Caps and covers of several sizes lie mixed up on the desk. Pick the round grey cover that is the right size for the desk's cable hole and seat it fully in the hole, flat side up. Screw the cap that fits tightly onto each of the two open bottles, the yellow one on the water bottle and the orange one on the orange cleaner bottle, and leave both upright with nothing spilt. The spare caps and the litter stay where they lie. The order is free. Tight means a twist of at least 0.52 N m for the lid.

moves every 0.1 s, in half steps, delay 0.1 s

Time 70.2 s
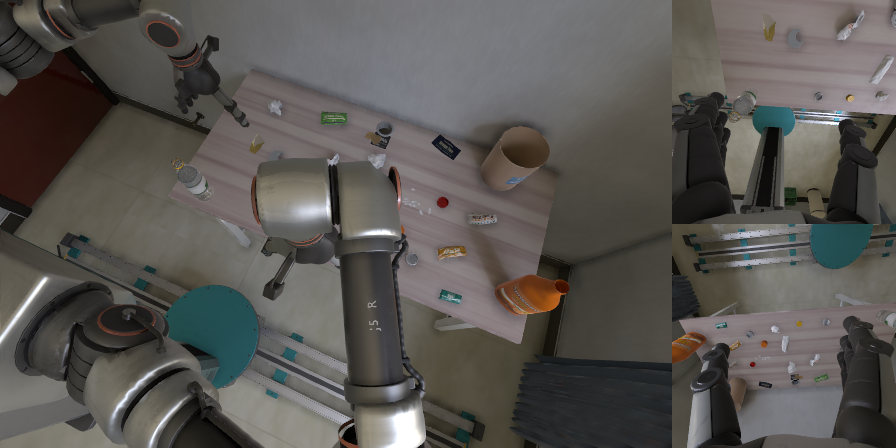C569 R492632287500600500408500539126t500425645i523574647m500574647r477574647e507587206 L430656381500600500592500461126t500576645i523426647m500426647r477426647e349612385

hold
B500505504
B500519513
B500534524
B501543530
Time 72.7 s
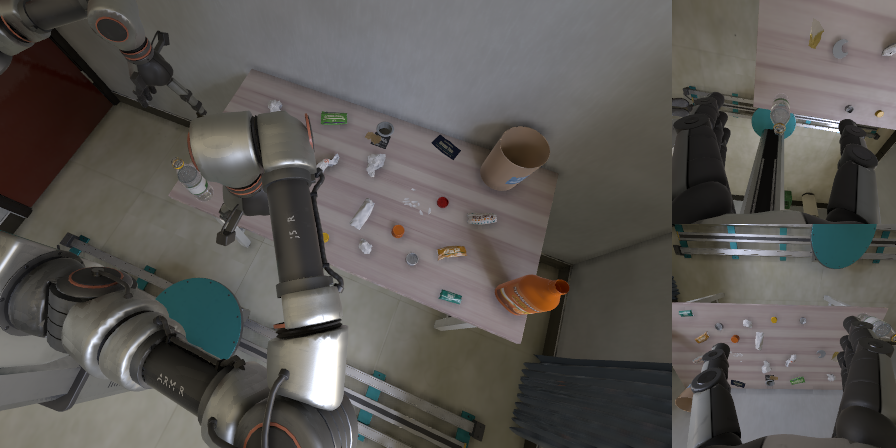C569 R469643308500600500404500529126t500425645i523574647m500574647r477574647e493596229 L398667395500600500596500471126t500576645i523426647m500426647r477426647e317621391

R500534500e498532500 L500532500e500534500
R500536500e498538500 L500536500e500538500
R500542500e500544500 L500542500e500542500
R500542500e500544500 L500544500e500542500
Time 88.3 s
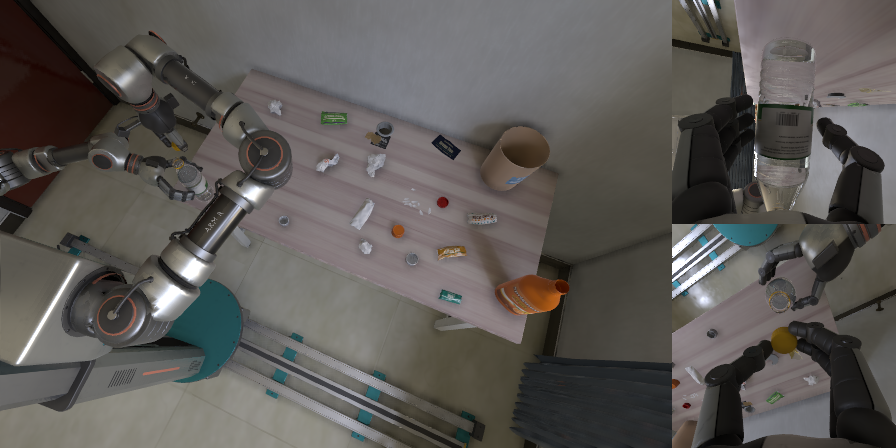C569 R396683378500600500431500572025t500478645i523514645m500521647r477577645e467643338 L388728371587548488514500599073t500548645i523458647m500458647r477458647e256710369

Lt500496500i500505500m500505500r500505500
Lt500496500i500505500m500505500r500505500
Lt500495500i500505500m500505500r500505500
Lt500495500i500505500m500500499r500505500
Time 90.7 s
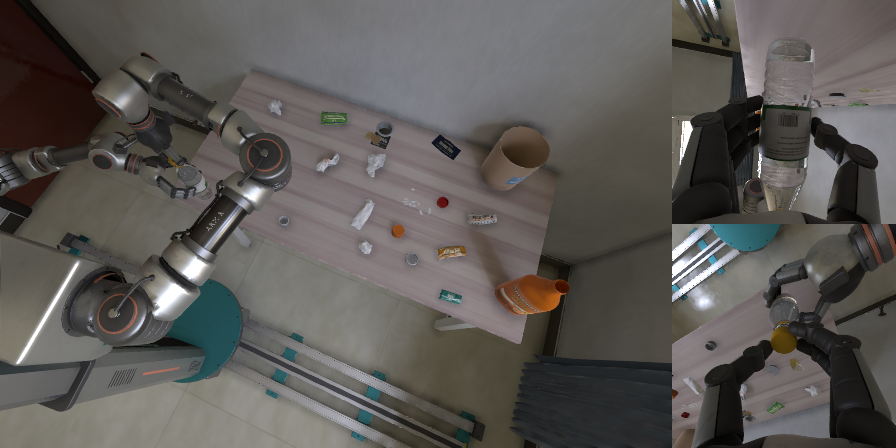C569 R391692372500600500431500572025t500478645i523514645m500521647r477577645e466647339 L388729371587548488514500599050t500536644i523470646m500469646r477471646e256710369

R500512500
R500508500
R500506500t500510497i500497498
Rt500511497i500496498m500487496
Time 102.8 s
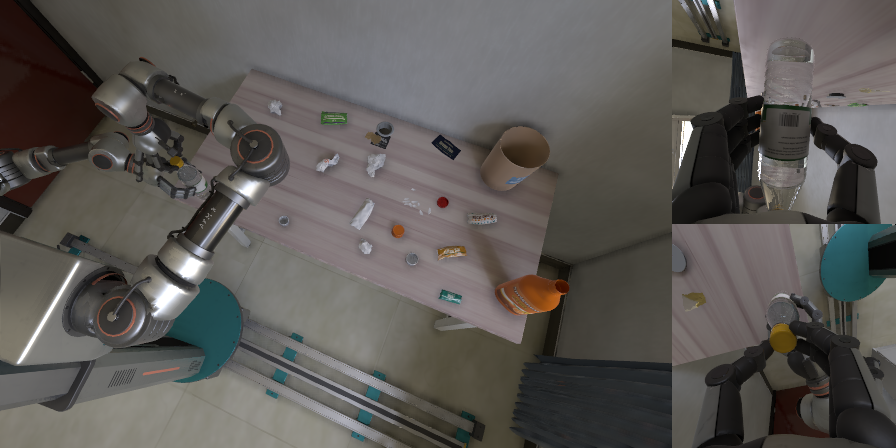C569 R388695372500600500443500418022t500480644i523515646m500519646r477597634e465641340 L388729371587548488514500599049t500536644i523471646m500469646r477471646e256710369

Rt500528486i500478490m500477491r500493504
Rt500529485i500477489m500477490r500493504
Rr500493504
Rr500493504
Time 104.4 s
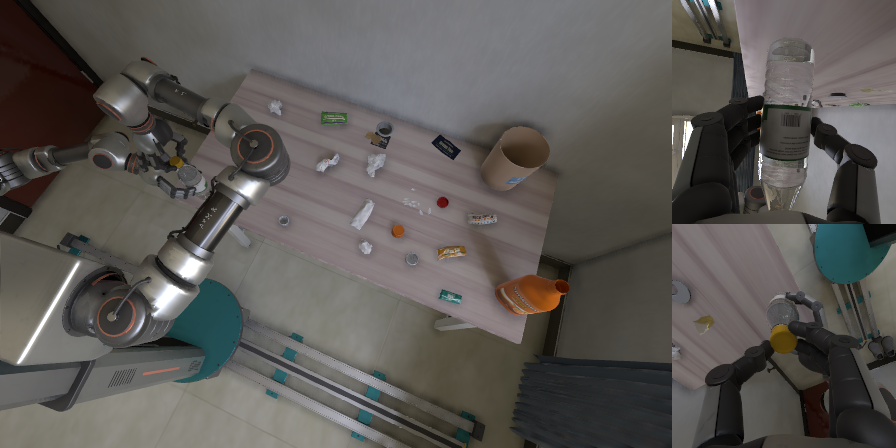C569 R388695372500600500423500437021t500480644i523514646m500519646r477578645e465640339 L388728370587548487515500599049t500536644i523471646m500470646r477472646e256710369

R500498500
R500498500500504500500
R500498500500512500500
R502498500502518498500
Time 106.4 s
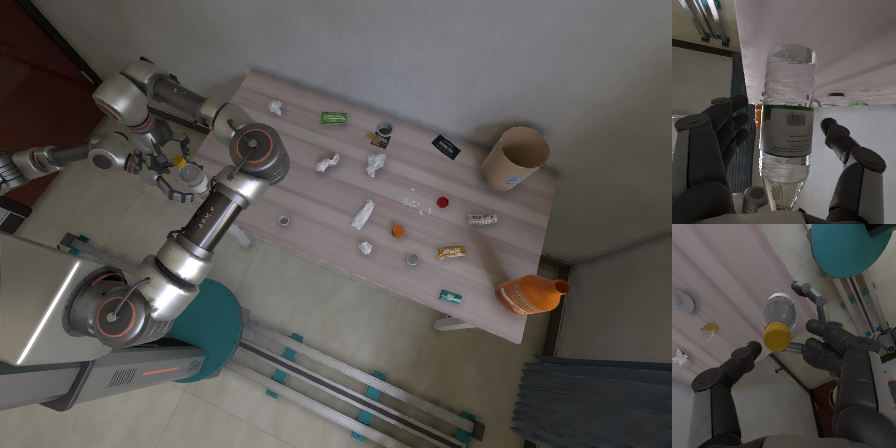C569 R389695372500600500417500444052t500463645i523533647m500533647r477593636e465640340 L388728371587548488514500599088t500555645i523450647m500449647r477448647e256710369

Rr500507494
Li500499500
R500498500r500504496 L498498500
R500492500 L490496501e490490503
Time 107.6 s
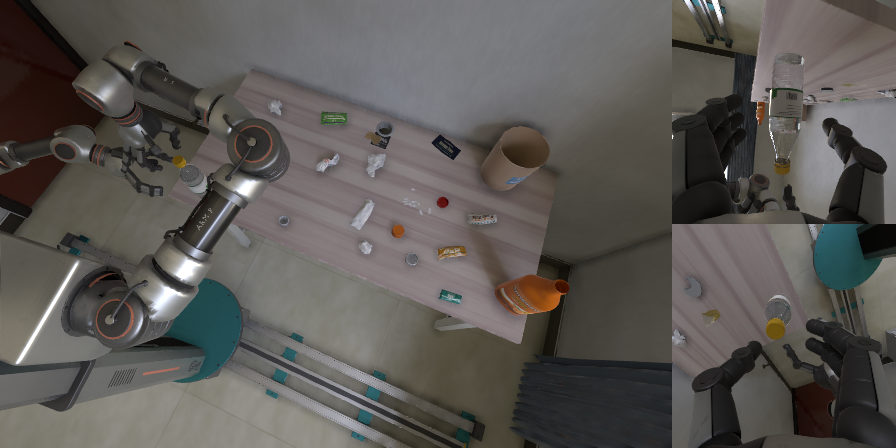C569 R389681367500600501431500427050t500465645i523533647m500533647r477599632e466633337 L367718373587548488514500599092t500555645i523446646m500446647r477446647e237700365

R510464456498448500500 L452414488
R507468461498454500500 L454410486
R506474467500460498500 L454408486
R505482475500472498500 L454406486
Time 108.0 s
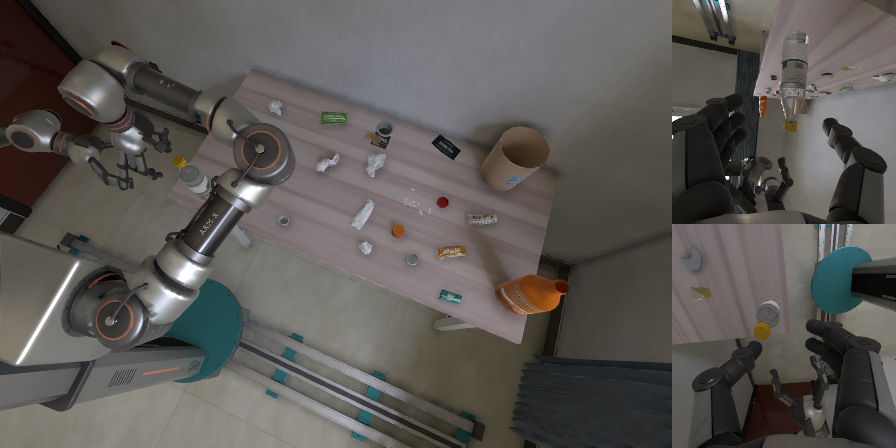C569 R391674358500600500462500408050t500465645i523533647m500533647r477599632e470631334 L356700370587548488513500599092t500555645i523446646m500446647r477446647e226689363

R504486485498482500500 L456408486
R501494494 L460418487
R500500498500498500500 L466432488
L477450491
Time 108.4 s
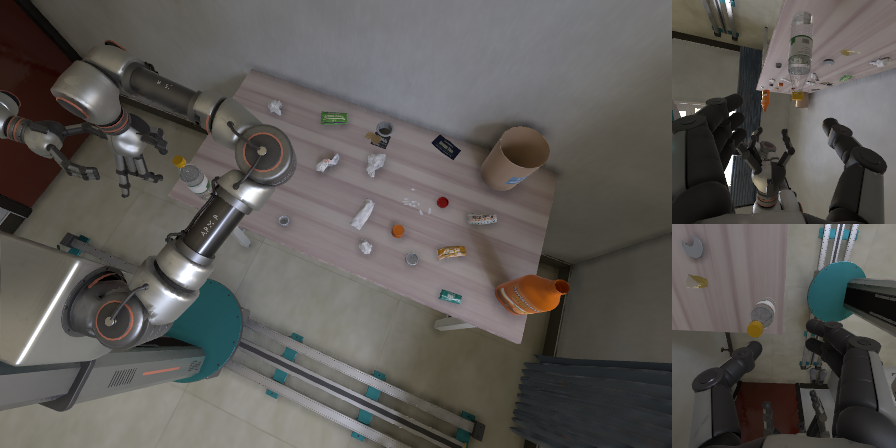C569 R392671355500600500473500404050t500465645i523533647m500533647r477599632e471630333 L346681367587548488513500599092t500555645i523446646m500446647r477446647e218677361

L485468494
L494486499
hold
hold
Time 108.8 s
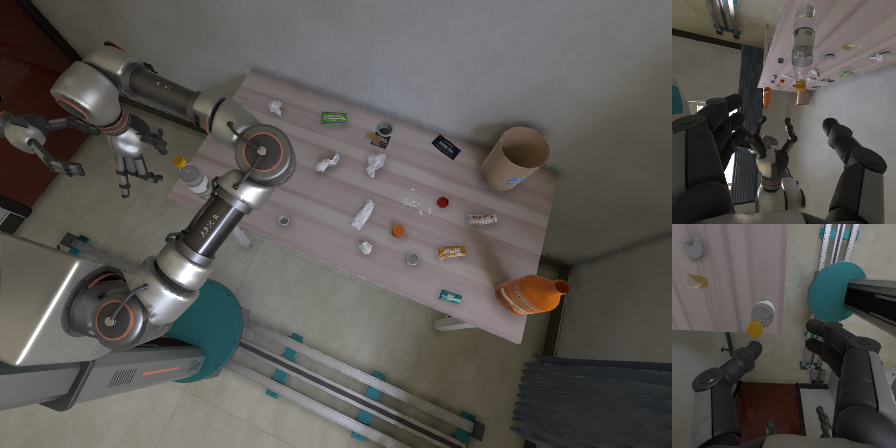C569 R392671355500600500473500404050t500465645i523533647m500533647r477599632e471630333 L343675366587548488514500599092t500555645i523446646m500446647r477446647e215673359

hold
hold
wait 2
R512504498500498500500t500496500i500504500m500504500
R528506496500494500500
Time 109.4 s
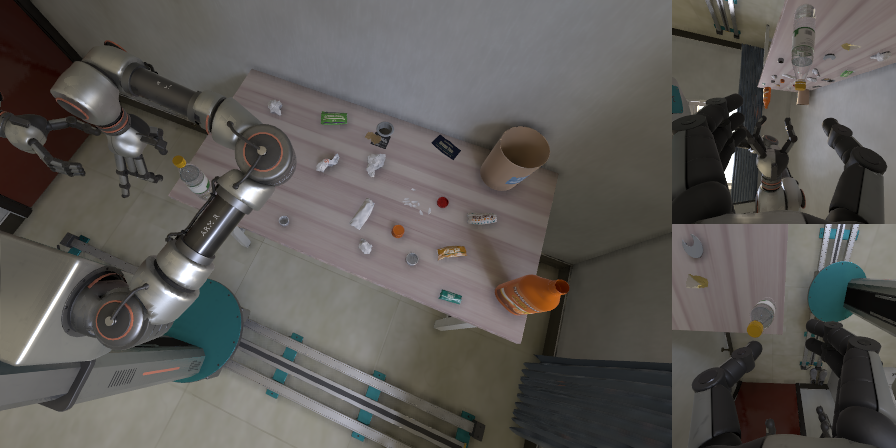C569 R392671355500600500473500404050t500465645i523533647m500533647r477599632e470630333 L343675366587548488514500599092t500555645i523446646m500446647r477446647e215673359

R552510493500488500500t500497500i500503500
R571516490500482500500
R591520488500478500500
R603522486500476500500
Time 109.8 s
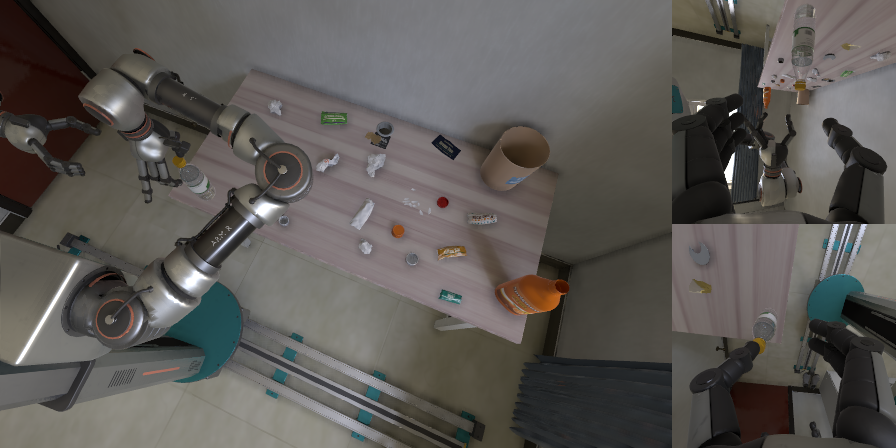C569 R405674353499600500484500401057t500462645i523537647m500536646r477599632e479634326 L343675366587548488514500599092t500555645i523446646m500446647r477446647e215673359

R605524486500474498500
R605522486500474498500
R605522486500474498500
R607522486500474498500e544520405
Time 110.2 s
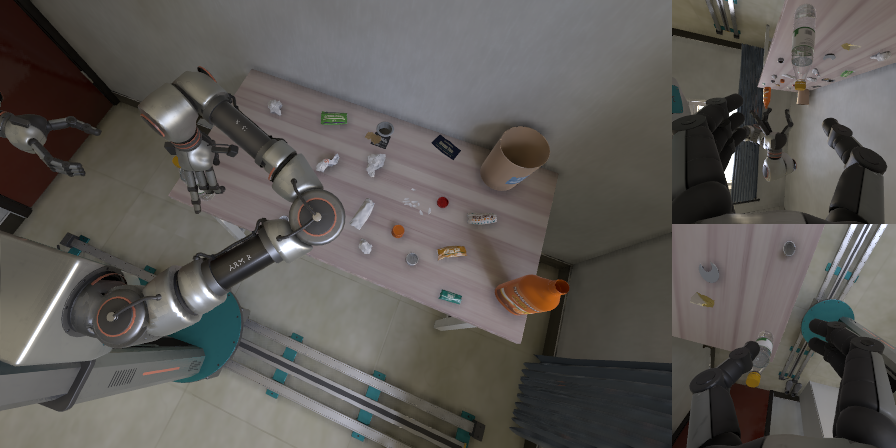C569 R428679350499600500503500400057t500462645i523537647m500537646r477599632e493642307 L343675366587548488514500599092t500555645i523446646m500446647r477446647e215673359

R607522486500474498500e536514406
R605522486500474498500
R605524486500474498500
R605524486500474500500
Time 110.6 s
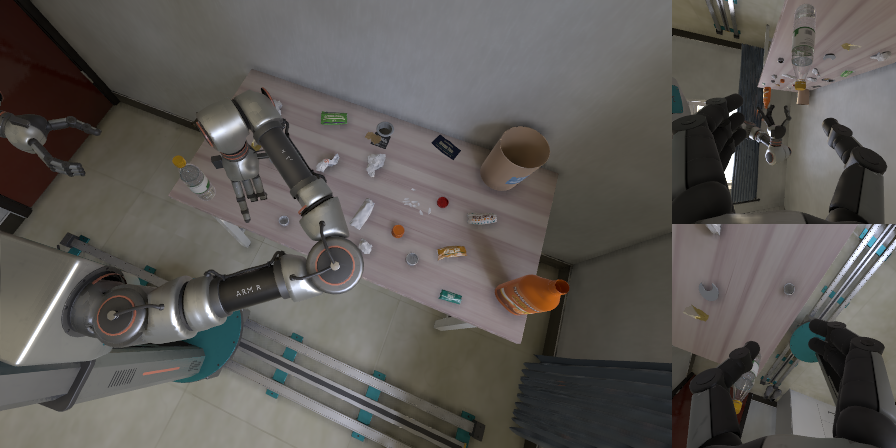C569 R452684347500600500523500403057t500462645i523537647m500537646r477599632e502646287 L343675366587548488514500599092t500555645i523446646m500446647r477446647e215673359

R607522486500474500500
R607522486500474498500
R605522488502474498500
R605522488502474498500
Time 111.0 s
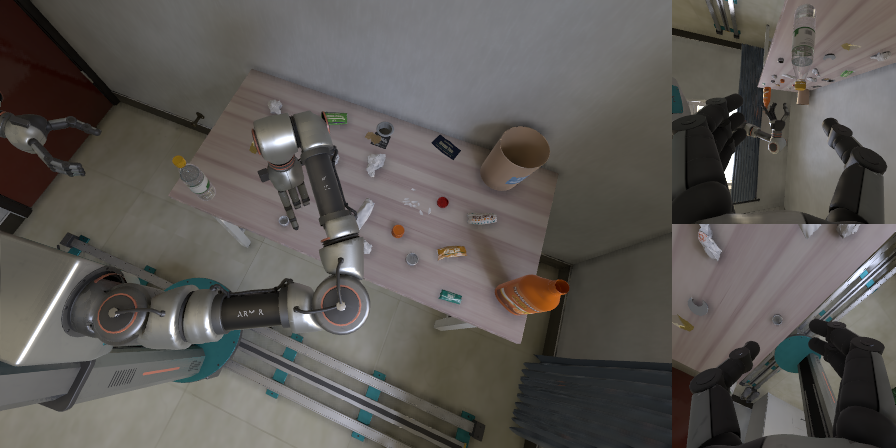C569 R475689344499600500542500409057t500462645i523537647m500537646r477599632e504650270 L343675366587548488514500599092t500555645i523446646m500446647r477446647e215673359

R605522486500474498500
R605524486500474498500
R605524488500474498500
R605522488500474498500
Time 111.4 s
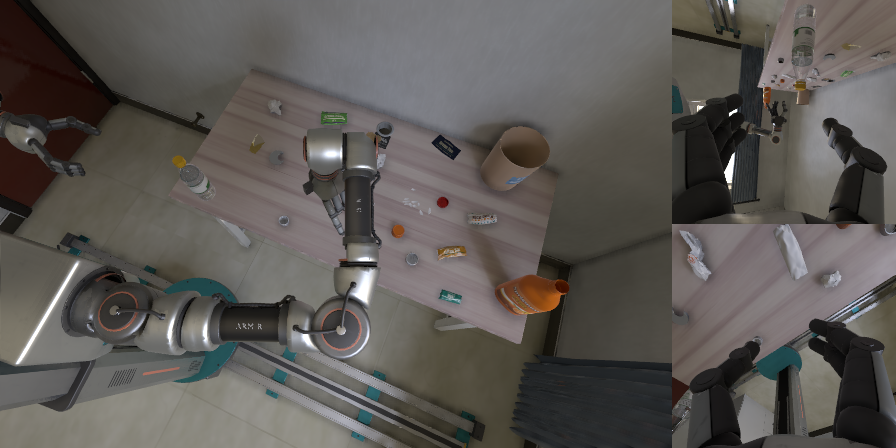C569 R499695340499600500559500419057t500462645i523537647m500537646r477599632e504651260 L343675366587548488514500599092t500555645i523446646m500446647r477446647e215673359

R605524488502474498500
R601530488502474498500
R593542489500474498500
R585554490500472498500
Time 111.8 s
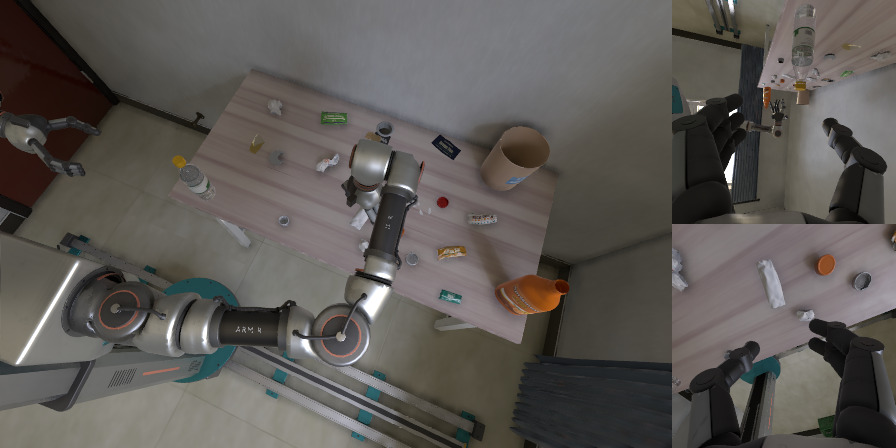C569 R521701337499600500574500432057t500462645i523537647m500537646r477599632e504652257 L343675366587548488514500599092t500555645i523446646m500446647r477446647e215673359

R574570494502472498500
R566582495502474498500
R562590494502474498500e502512518
R558590496500474498500e499514524
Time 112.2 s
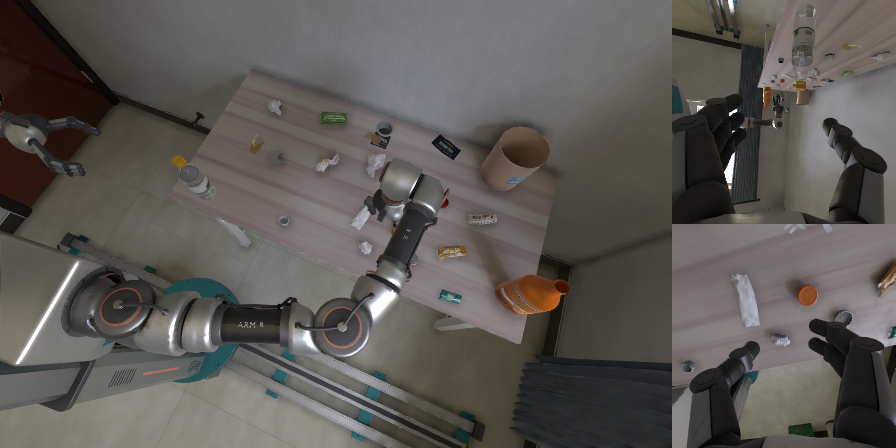C569 R538717335499600499586500449057t500462645i523537647m500537646r477599632e504655259 L343675366587548488514500599092t500555645i523446646m500446647r477446647e215673359

R552580497500478498500e500518530
R544570498502480500500
R530552500502486500500
R518532502502492498500
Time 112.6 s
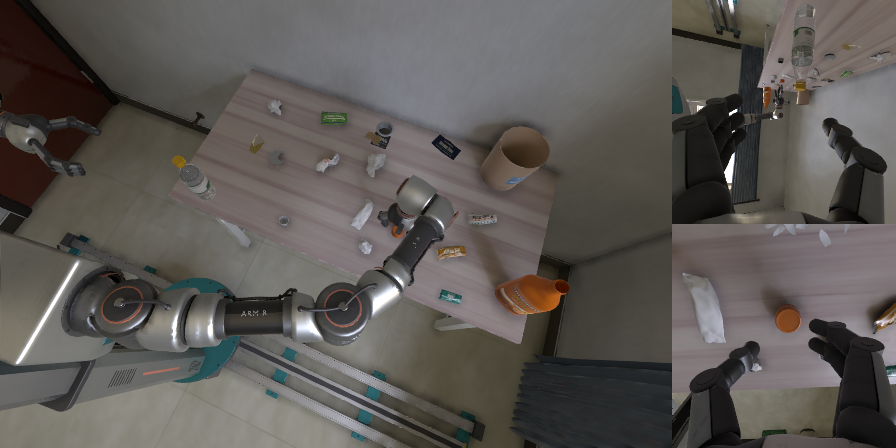C569 R549733333499600499593501463057t500462645i523537647m500537646r477599632e504659265 L343675366587548488514500599092t500555645i523446646m500446647r477446647e215673359

R508514501502496498500
hold
hold
R498500502
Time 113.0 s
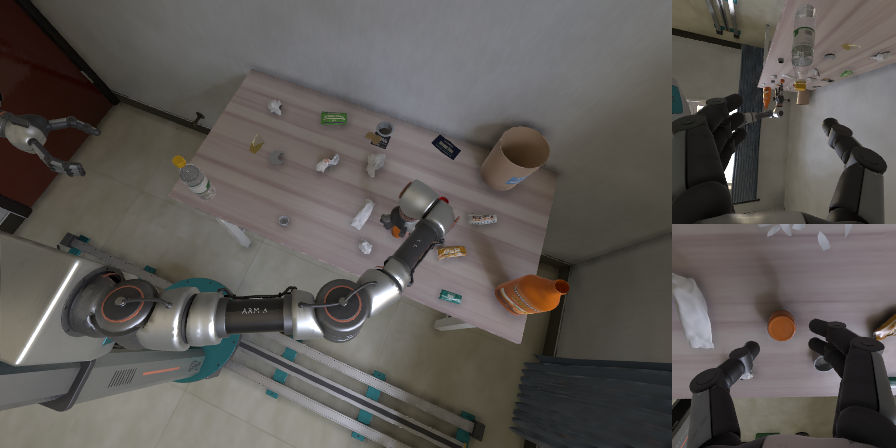C569 R550736333500600500594500466057t500462645i523537647m500537646r477599632e504660266 L343675366587548488514500599092t500555645i523446646m500446647r477446647e215673359

hold
hold
R498500502
hold
hold
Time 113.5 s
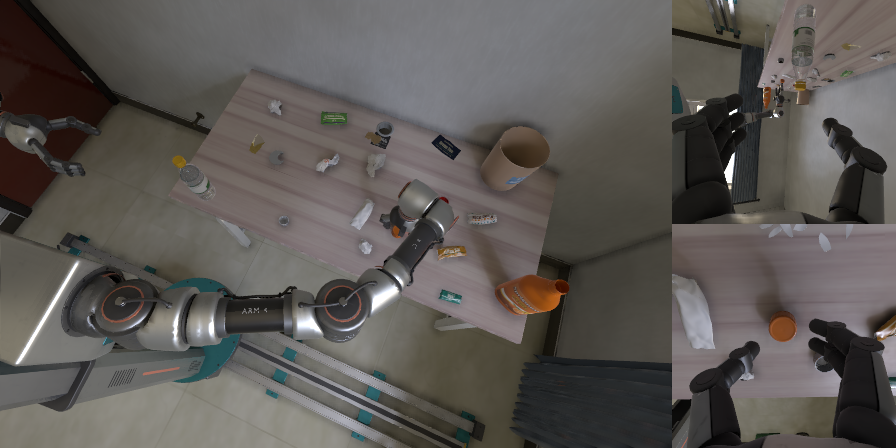C569 R550736334500600500594500466057t500462645i523537647m500537646r477599632e504660267 L343675366587548488514500599092t500555645i523446646m500446647r477446647e215673359

hold
R500510502
R500520502
R498530502
R498536502
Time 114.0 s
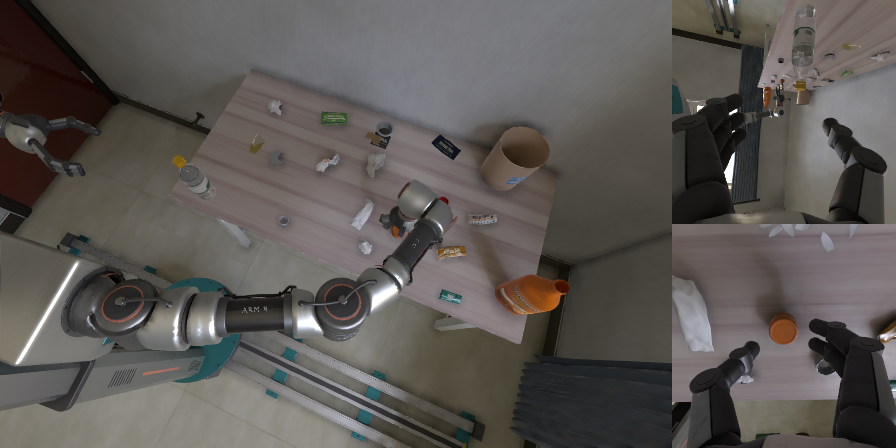C569 R550738334500600500594500466057t500462645i523537647m500537646r477599632e504661267 L343675366587548488514500599092t500555645i523446646m500446647r477446647e215673359

R500530500
R500518500
R500508500
R500502500
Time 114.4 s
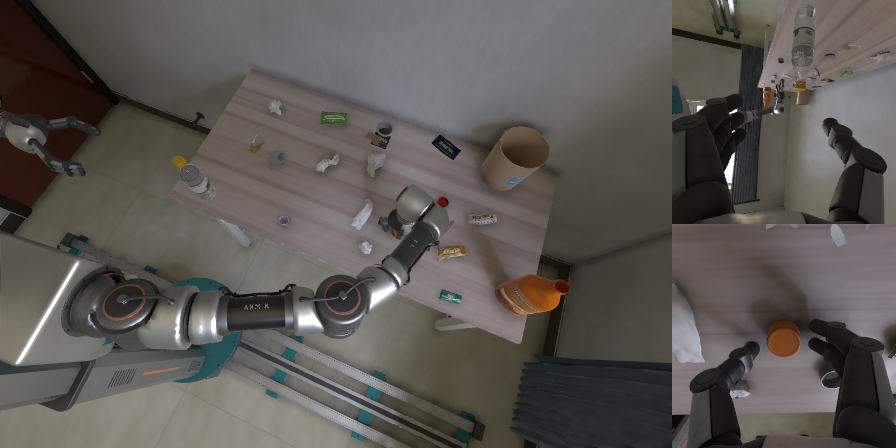C569 R550744334500600500594500466057t500462645i523537647m500537646r477599632e504663269 L343675366587548488514500599092t500555645i523446646m500446647r477446647e215673359

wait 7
Rt500506500i500494500m500494500r500504497
Rt500511500i500489500m500489500
Rt500512500i500488500m500488500
Rt500512500i500488500m500488500
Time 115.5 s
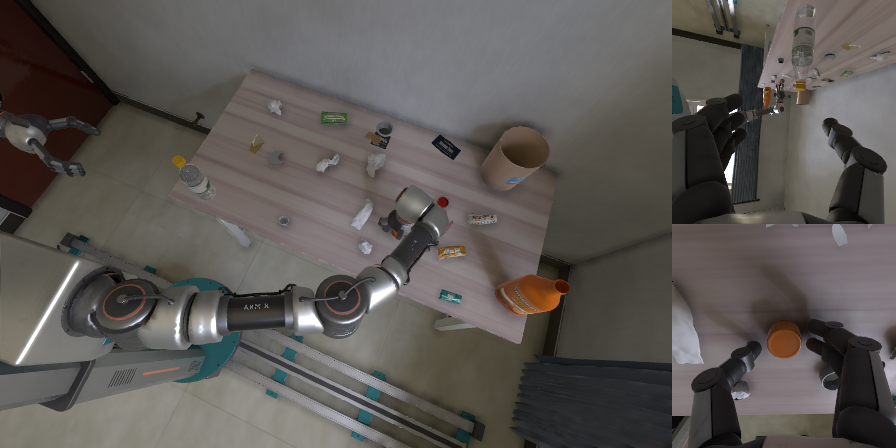C569 R550745334500600500594500466048t500466645i523532647m500532647r477601630e504663269 L343675366587548488514500599092t500555645i523446646m500446647r477446647e215673359

Rt500502500i500498500m500499500
Rt500506499i500496499m500496499r500498502
Rt500511496i500493497m500491497r500494505
Rt500514495i500490496m500488496
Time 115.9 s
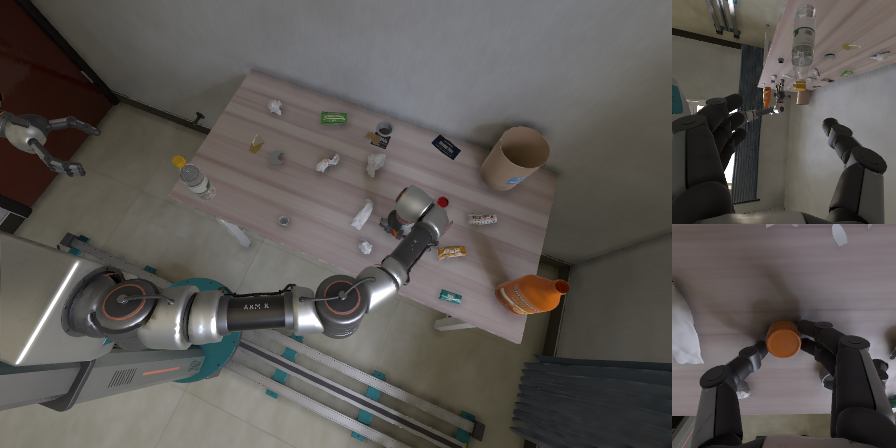C569 R550745334500600500594500466034t500473645i523523647m500525647r477602629e504663269 L343675366587548488514500599092t500555645i523446646m500446647r477446647e215673359

R502494498i500491498m500488497r500494505
R502484498t500509498i500494499m500490498r500494505
R496470503r500494505
R487454510498498500500r500494504
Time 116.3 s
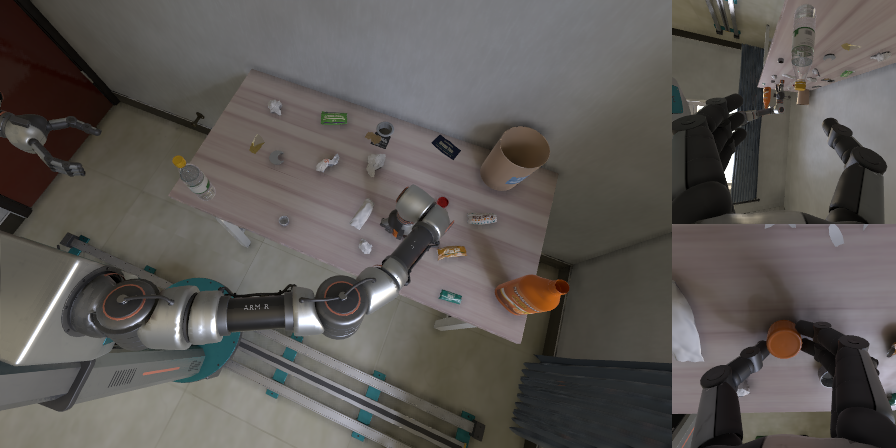C569 R550743334500600500594500466031t500476644i523522646m500524646r477595635e504663268 L343675366587548488514500599092t500555645i523446646m500446647r477446647e215673359

R476438519498496500500r500496503
R462430529500496500500r500497502
R447428539500494500500t500510497m500490497r500497502
R436430549500492500500t500512496i500493498m500489497r500499501
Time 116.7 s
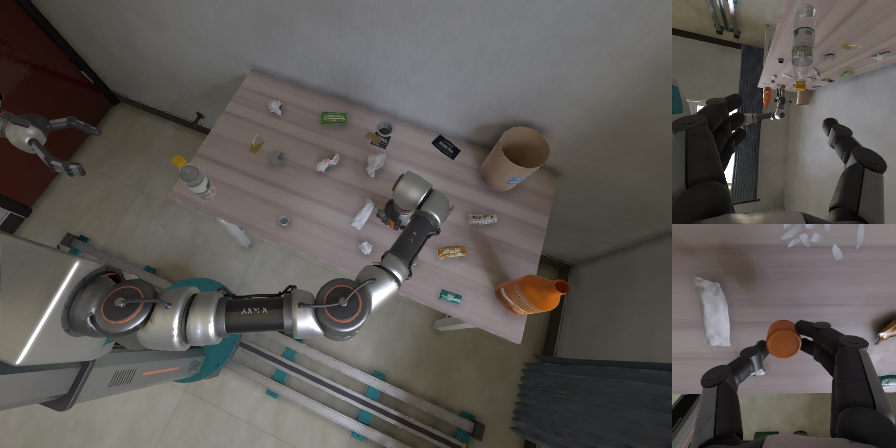C569 R545730338500600500595500468031t500475645i523521646m500524647r477590640e504659267 L343675366587548488514500599092t500555645i523446646m500446647r477446647e215673359

R433432554500492502500t500513496i500492498m500487497r500499501
R431430554498492502500t500514495i500491497m500487496
R431430554498492502500t500514496r500500499
R431432554500490500500r500501499e497478539 Le500502500
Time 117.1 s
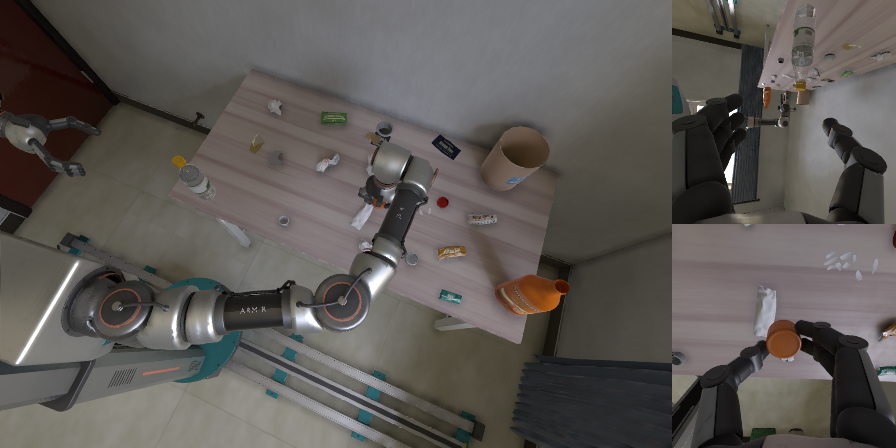C569 R530715349500600500596500474031t500475644i523521646m500524647r477588641e504655270 L343675366587548488514500599092t500555645i523446646m500446647r477446647e215673359

R431432554500490500500r500499500
R431432554500492502500t500509497i500495499m500491497r500495503
R431432554500492502500
R431432554498492500500r500495502
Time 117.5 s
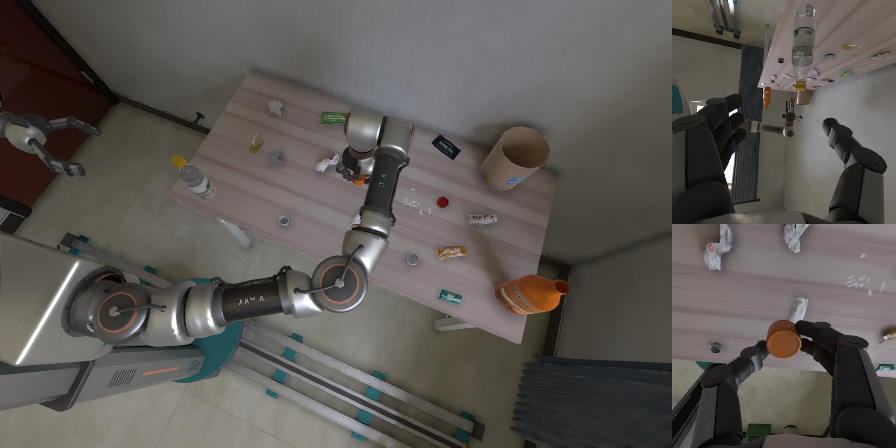C569 R515700361500600500598500480031t500475644i523521646m500524647r477586641e503651279 L343675366587548488514500599092t500555645i523446646m500446647r477446647e215673359

R431432554498492500500r500498501
R431432554500492500500r500498501
R429436554500490502500r500497501
R427442556500490502500
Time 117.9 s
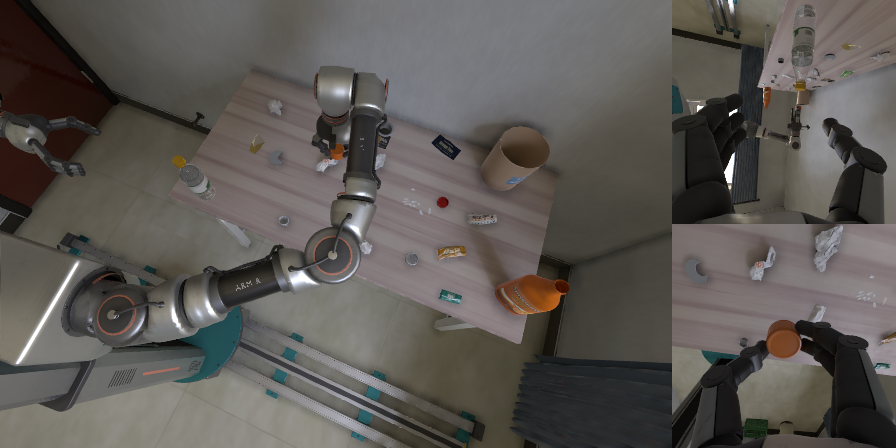C569 R500685373501600500599499486031t500475644i523521646m500524646r477582644e500646292 L343675366587548488514500599092t500555645i523446646m500446647r477446647e215673359

R425456561500492500500
R420472563500492500500e465476567
R416484564500492500500 Le498492500
R414490566500492500500
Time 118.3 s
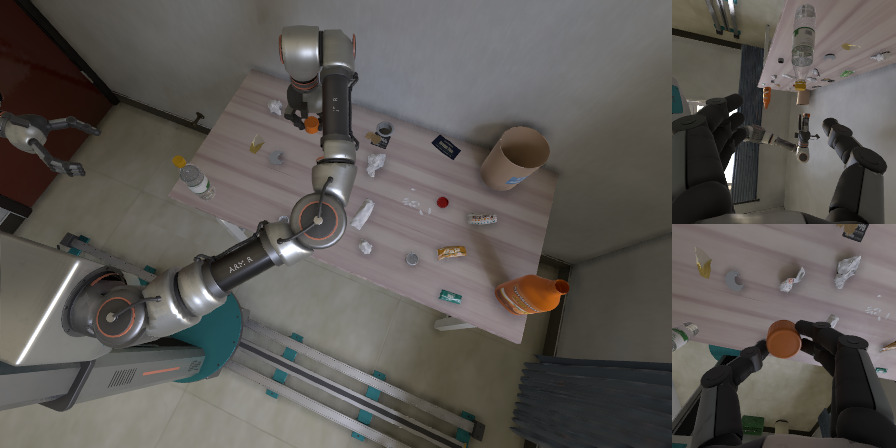C569 R483675386500600500600500493031t500475644i523521646m500524646r477578645e493640307 L343675366587548488514500599092t500555645i523446646m500446647r477446647e215673359

R418496564500492500500
R427498556502492500500
R443498544502494502500
R462498529
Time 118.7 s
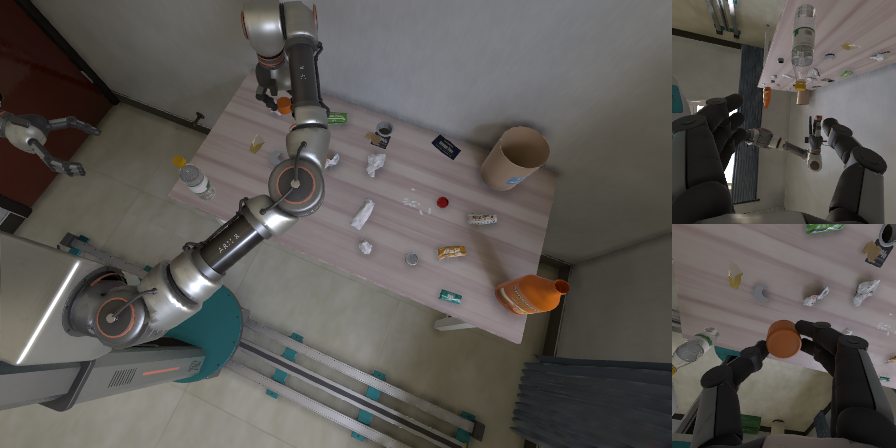C569 R465673399501600499600499499031t500475644i523521646m500524646r477578645e483638322 L343675366587548488514500599092t500555645i523446646m500446647r477446647e215672359

R480500515500498500500
R493500505
hold
hold
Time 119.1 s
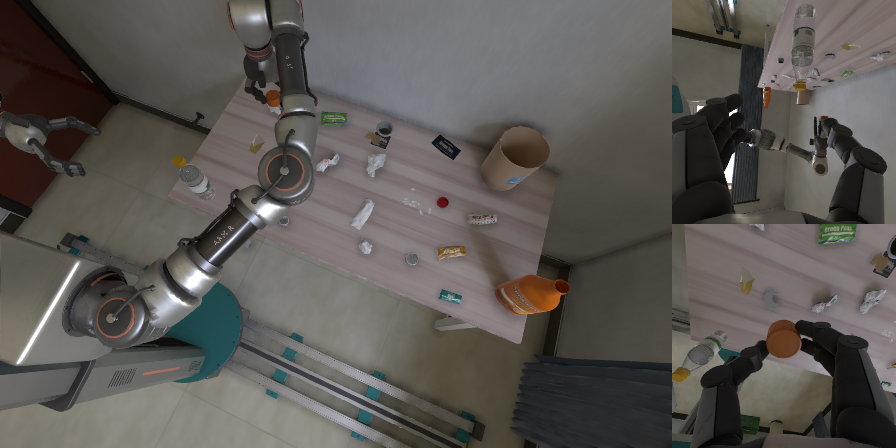C569 R459673404500600499600500501031t500475644i523521646m500524646r477578645e479638326 L343675366587548488514500599092t500555645i523446646m500446647r477446647e215672359

B500499500
B499495499
B499488497
B499482496
B497476495
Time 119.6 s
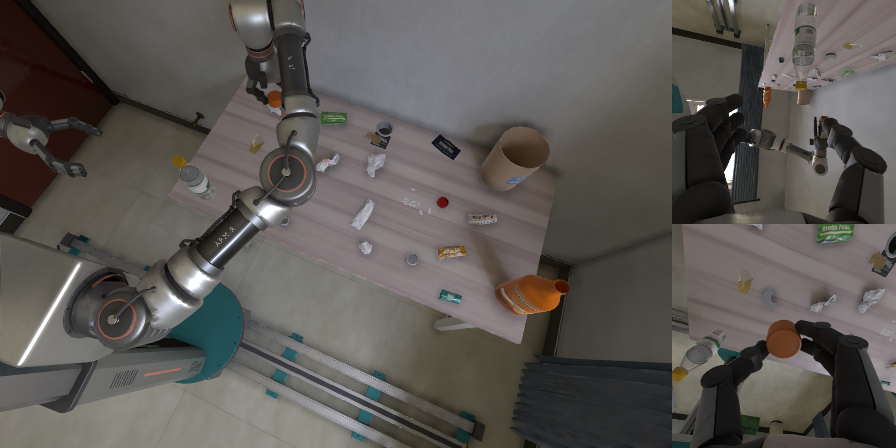C569 R462673402500600500600500501031t500475644i523521646m500524646r477578645e482638325 L345675365587548488514500599092t500555645i523446646m500446647r477446647e217672359

B497471493
B497465492
B496460491
B496455490
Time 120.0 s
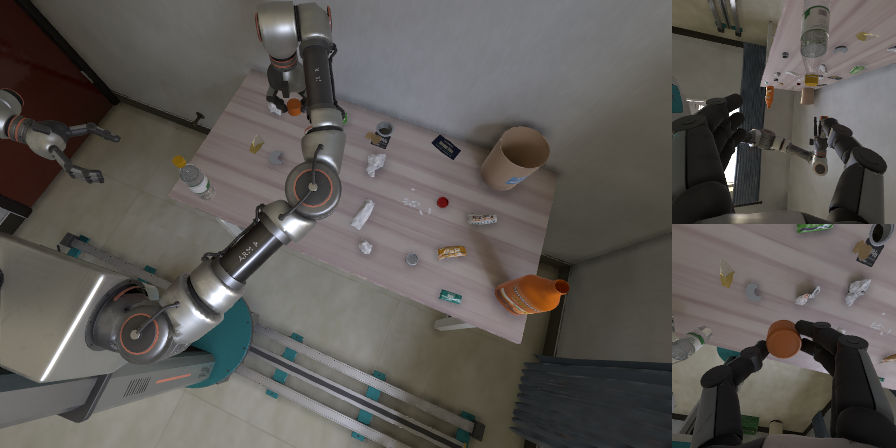C569 R476673395500600500600500499031t500475644i523521646m500524646r477578645e494638317 L359675360587548486516500599092t500555645i523446646m500446647r477446647e231672356

B497450489
B497446488
B497442487
B497439487
